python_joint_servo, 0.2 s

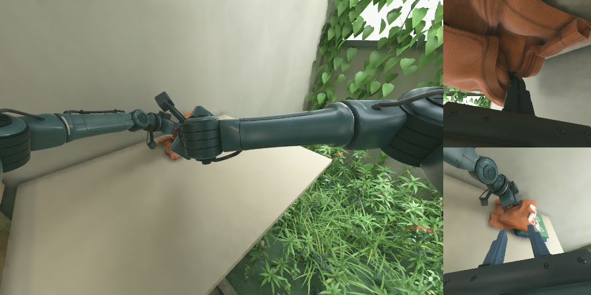R joints 104 3 -96 99 -145 66 40, 515 163 182, 82 43 -39, 56 -46 69, 38. L joints 100 40 -121 61 135 -10 -37, 752 291 76, 84 -32 -45, 42 90 15, 2. Torso joints 266. Base. Head 8 33. Camera 118 13 394, 83 12 -54, 14 -99 0
right.servo_j([1.823, 0.050, -1.677, 1.737, -2.531, 1.157, 0.705])
right.gripper.move(0.038)
left.servo_j([1.738, 0.705, -2.105, 1.064, 2.351, -0.182, -0.648])
left.gripper.move(0.002)
torso.move(0.266)
base.move(0.000, 0.000, 0.000)
head.move(0.141, 0.576)

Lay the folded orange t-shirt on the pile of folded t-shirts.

left.servo_j([1.754, 0.717, -2.101, 1.079, 2.277, -0.191, -0.724])
left.gripper.move(0.003)
head.move(0.139, 0.576)
